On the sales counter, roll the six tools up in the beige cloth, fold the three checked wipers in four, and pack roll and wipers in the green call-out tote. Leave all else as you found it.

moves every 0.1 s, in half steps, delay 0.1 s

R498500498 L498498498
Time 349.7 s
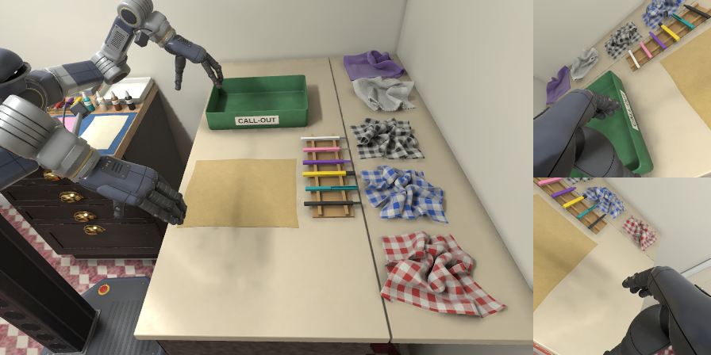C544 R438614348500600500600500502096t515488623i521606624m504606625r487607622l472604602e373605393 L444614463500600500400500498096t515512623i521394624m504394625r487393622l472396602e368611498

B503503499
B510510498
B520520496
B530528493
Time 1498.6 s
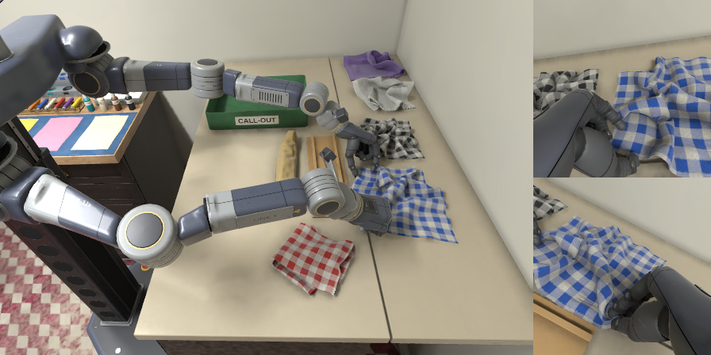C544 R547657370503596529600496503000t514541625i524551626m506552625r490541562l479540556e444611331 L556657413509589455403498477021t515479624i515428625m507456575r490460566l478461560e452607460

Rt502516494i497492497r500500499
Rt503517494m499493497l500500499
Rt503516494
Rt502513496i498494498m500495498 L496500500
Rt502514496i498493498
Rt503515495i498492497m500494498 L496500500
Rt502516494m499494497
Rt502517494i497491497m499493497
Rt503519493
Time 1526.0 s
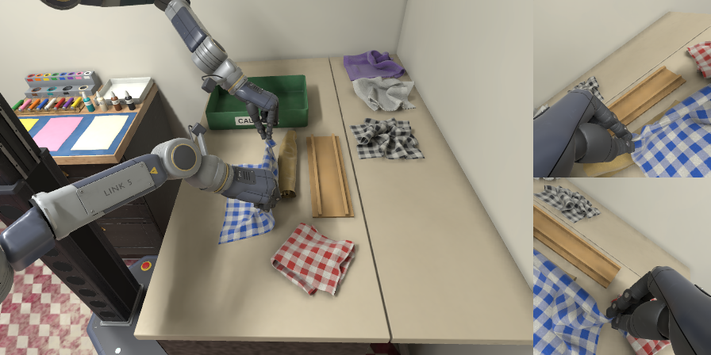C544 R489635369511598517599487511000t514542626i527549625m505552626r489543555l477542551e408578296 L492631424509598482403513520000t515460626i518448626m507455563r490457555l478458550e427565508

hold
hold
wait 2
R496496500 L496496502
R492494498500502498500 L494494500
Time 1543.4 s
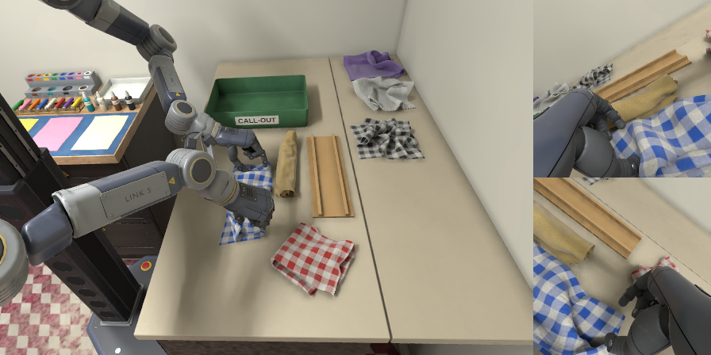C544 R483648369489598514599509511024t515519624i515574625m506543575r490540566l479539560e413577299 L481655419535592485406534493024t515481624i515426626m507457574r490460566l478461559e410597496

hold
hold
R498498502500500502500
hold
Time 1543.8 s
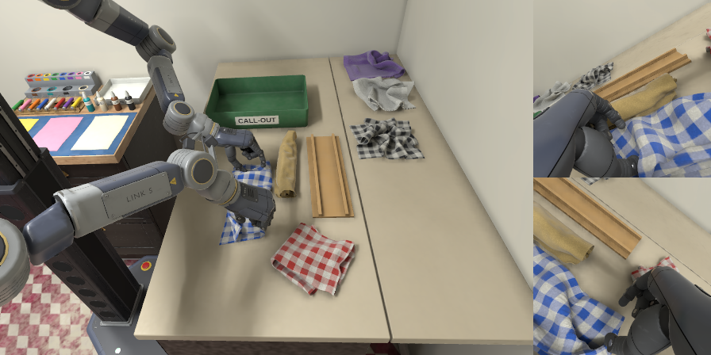C544 R483648369489598514599510511024t515519624i515574625m506543575r490540566l479539560e413577299 L480655419535593486406534493024t515481624i515426626m507457574r490460566l478461559e410597496

hold
L500498502
hold
hold
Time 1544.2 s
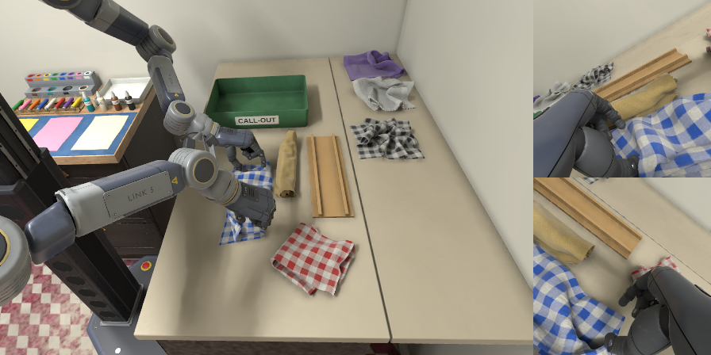C544 R483648369488598514599510511024t515519624i515574625m506543575r490540566l479539560e413577299 L481655419535593486406534493024t515481624i515426626m507457574r490460566l478461559e410597496

hold
L498500500
L498504500
L498506500
L496506502
R498500500 L498506502
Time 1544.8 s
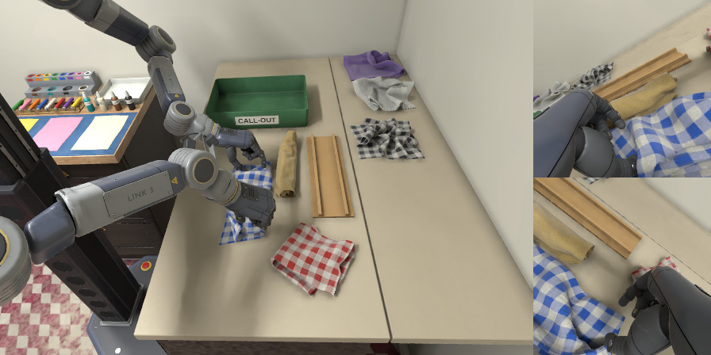C544 R483648369488598514599510511024t515519624i515574625m506543575r490540566l479539560e413577299 L481655419535592486406534493024t515480624i515426626m507457574r490460566l478461559e410597496

L500498500t499501501
L500498500t499502501
hold
hold
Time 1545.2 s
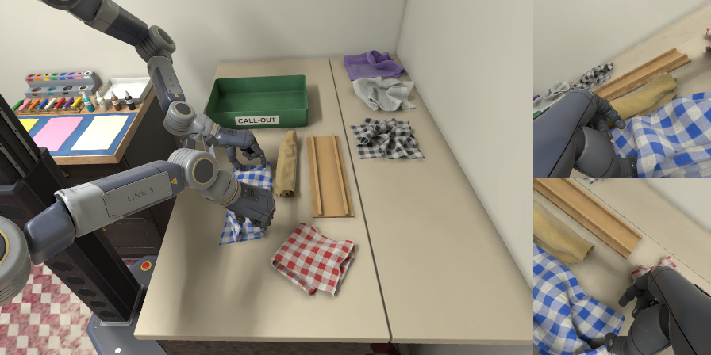C544 R483648369488598514599510511024t515519624i515574625m506543575r490540566l479539560e413577299 L481655419535593485406534493024t515480624i515426626m507457574r490460566l478461559e410597496

Lt499502500
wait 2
R498498502 L496502502
L492502502
L490502502t499503500
L488502502
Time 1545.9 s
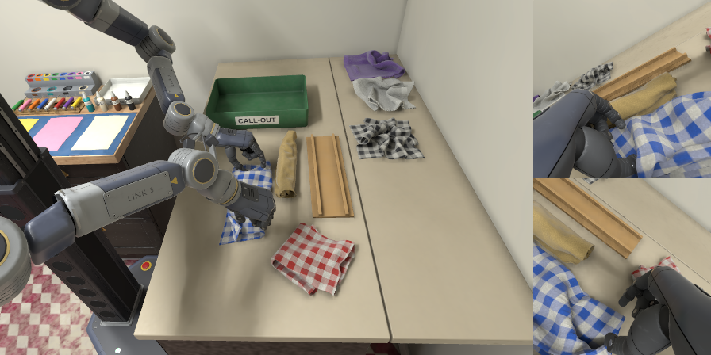C544 R483648369488598514599510511024t515519624i515574625m506543575r490540566l479539560e413577299 L480655419535593486406534493023t515479624i515426626m507457574r490460566l478461559e409597496

R498498500 L486504501
L486504501t499505501
L486504501
L486504501t499507501
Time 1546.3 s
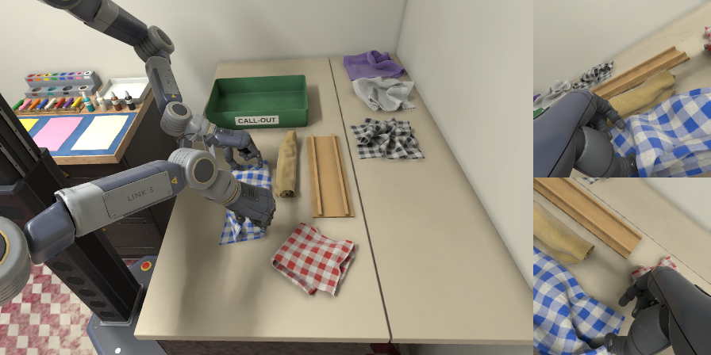C544 R483648369488598514599510511024t515519624i515574625m506543575r490540566l479539560e413577299 L478655420535593486406535493021t515478624i515426626m507457574r490460566l478461559e408598497

L484506499t498508501
L484506499t498509501
L484506501t498510501
L486508501t498511501
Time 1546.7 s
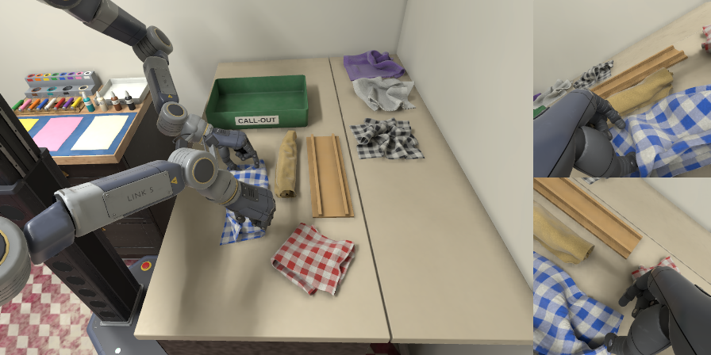C544 R483648369488598514599510511024t515519624i515574625m506543575r490540566l479539560e413577299 L475656420535592486406535493020t515476624i515426626m507457574r490460566l478461559e407598497

L488508500t498512501
L488508500t498513501
Lt498514501
Lt498515501
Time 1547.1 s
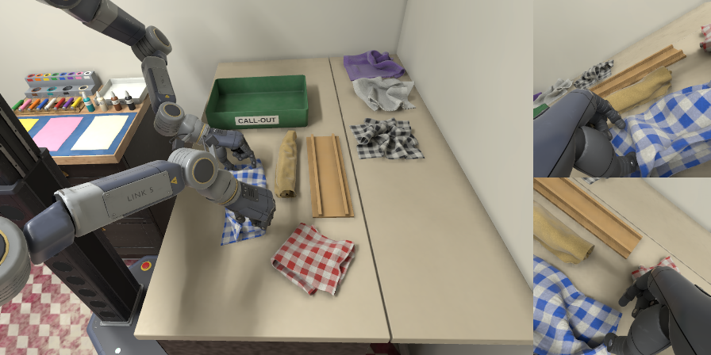C544 R483648369488598514599510511024t515519624i515574625m506543575r490540566l479539560e413577299 L473656420535592486406535493020t515476624i515426626m507457574r490460566l478461559e406598498

Lt498516501
hold
Lt498517501
L496506500
R496498500 Lt498518500
R494496500500500498500 L496504500
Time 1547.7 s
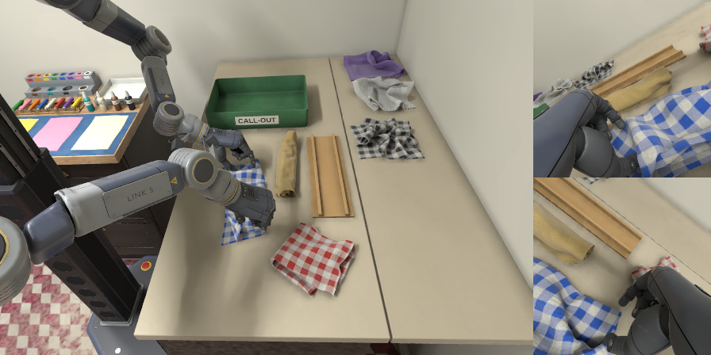C544 R483648369488598514599510511024t515519624i515574625m506543575r490540566l479539560e413577299 L473655420535592486406534493023t515479624i515426626m507457574r490460566l478461559e406598498

R492496500 L496502500
R490496502 L496500500
R490496500500500498500 L496498500
R490496500 L498494500t499508501
